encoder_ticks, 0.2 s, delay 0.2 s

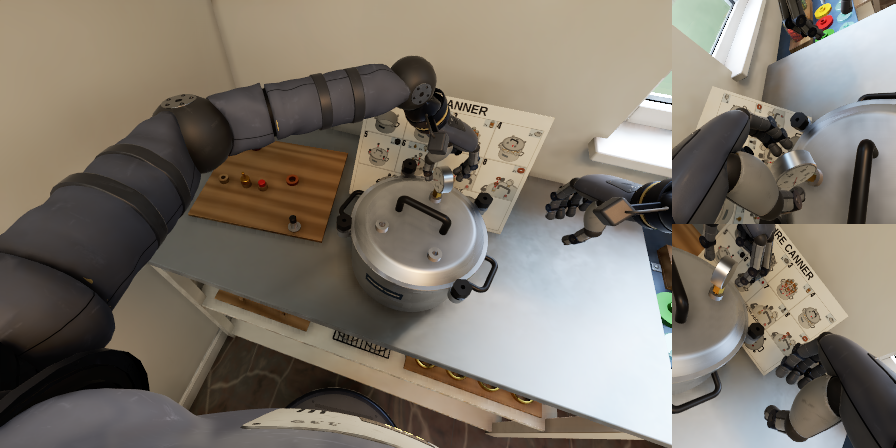R joints 14 42 0 123 47 -90 9, 482 -301 277, 0 0 -100, 96 27 0, 34, tips 16 22 124, 21 71 125, 4 72 125, -13 72 121, -28 74 109. L joints 76 8 -82 69 83 -54 -14, 582 -112 254, 0 0 -100, -32 95 0, 44, tips 15 -17 124, 24 -76 125, 6 -76 125, -10 -40 66, -22 -39 59. Torso joints 891. Base. Head 12 57. Camera 119 13 729, 54 11 -84, 20 -98 0
2209,2524,2043,3446,2578,1024,2153,34,16,22,124,21,71,125,4,72,125,-13,72,121,-28,74,109,2912,2140,1109,2835,2994,1436,1889,44,15,-17,124,24,-76,125,6,-76,125,-10,-40,66,-22,-39,59,891,0,0,2048,2179,2694

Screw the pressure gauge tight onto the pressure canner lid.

2210,2523,2042,3446,2578,1024,2153,34,15,22,124,22,72,125,4,72,125,-13,72,121,-28,74,109,2909,2144,1101,2846,2967,1448,1936,32,15,-23,124,24,-68,125,6,-68,125,-10,-40,66,-21,-39,59,891,0,0,2048,2179,2694
